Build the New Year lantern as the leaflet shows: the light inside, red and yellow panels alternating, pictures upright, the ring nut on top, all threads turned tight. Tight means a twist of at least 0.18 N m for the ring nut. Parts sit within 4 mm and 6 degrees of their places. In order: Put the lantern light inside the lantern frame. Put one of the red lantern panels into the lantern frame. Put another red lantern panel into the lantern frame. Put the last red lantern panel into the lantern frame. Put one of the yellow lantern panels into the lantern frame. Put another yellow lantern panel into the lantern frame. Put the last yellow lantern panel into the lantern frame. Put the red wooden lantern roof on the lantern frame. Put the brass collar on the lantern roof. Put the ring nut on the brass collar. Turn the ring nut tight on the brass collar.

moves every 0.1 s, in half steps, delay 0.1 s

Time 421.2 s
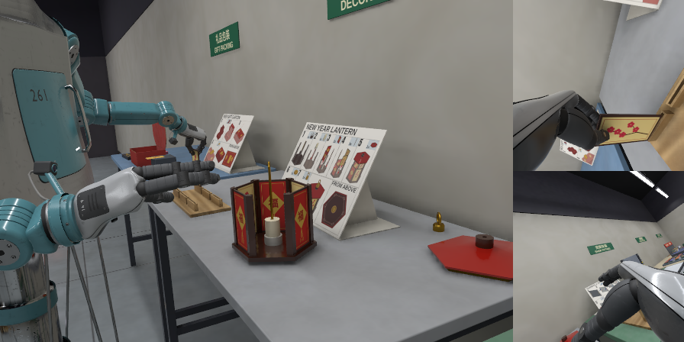C510 R476525387576513563562457434096t515488623i521606624m504606625e354526362 L442548639482580557409509460001t515462624i521446626m504445626e369500564

hold
hold
L516492490
L534484475500502500500
L555476455500508498500e514494508
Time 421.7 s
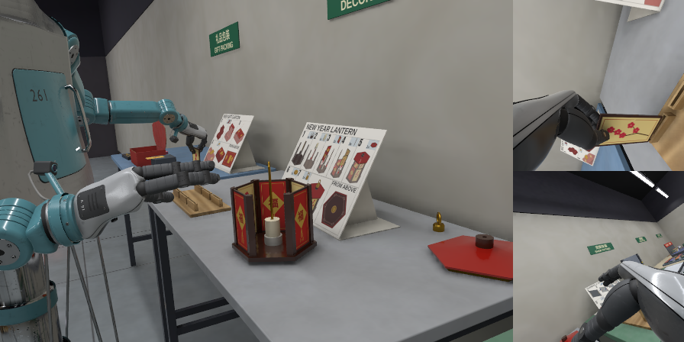C510 R476525387576513563562457434096t515488623i521606624m504606625e354526362 L444547638483580557409509460001t515462624i521446626m504445626e369499565

L571474439500512498500
L579472429500516498500
L579472423498520498500
L577470421498522498500
L574470419500524496500
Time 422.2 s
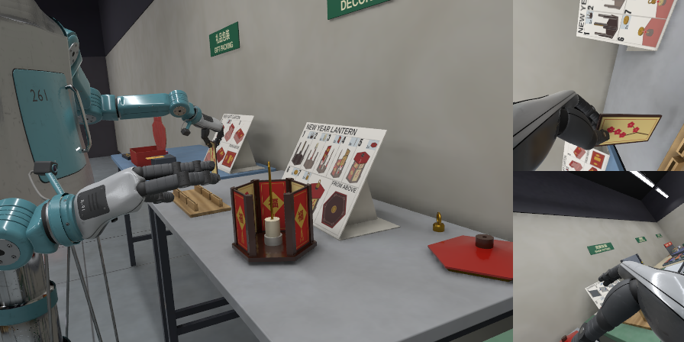C510 R476525387576513563562457434096t515488623i521606624m504606625e354527362 L463540620492580559404510472001t515462624i521446626m504445626e374498566

L570468417500526496500
L568466415500526496500
L566466413500526498500
L564464413500526498500
L560464411498528498500
